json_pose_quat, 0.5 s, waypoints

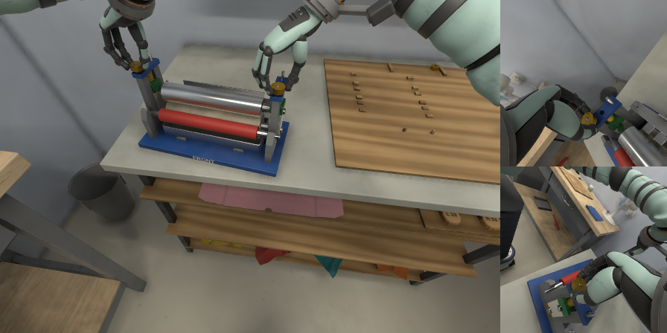R 590 -50 175, -1 -1 -100, -18 98 -1, 20, tips 13 23 105, 18 56 106, 4 56 106. L 667 222 176, 3 2 -100, -32 -95 -2, 21, tips 13 -21 104, 18 -55 105, 3 -55 105. Base. Head 0 34. Camera 235 0 399, 62 0 -78, 0 -100 0
{"right": {"position": [0.590, -0.050, 0.175], "rotation": [0.007, 0.093, -0.996, 0.006], "gripper": 0.020, "thumb": [0.013, 0.023, 0.105], "index": [0.018, 0.056, 0.106], "middle": [0.004, 0.056, 0.106]}, "left": {"position": [0.667, 0.222, 0.176], "rotation": [0.010, -0.986, 0.165, -0.013], "gripper": 0.021, "thumb": [0.013, -0.021, 0.104], "index": [0.018, -0.055, 0.105], "middle": [0.003, -0.055, 0.105]}, "base": [0.000, 0.000, 0.000], "head": [0.000, 0.601]}

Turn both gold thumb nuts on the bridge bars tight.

{"right": {"position": [0.591, -0.049, 0.175], "rotation": [0.010, -0.155, -0.988, 0.006], "gripper": 0.003, "thumb": [0.014, 0.037, 0.100], "index": [0.017, 0.046, 0.103], "middle": [0.004, 0.052, 0.104]}, "left": {"position": [0.666, 0.221, 0.176], "rotation": [0.003, -0.917, 0.399, -0.014], "gripper": 0.002, "thumb": [0.014, -0.035, 0.101], "index": [0.018, -0.046, 0.103], "middle": [0.003, -0.052, 0.103]}}
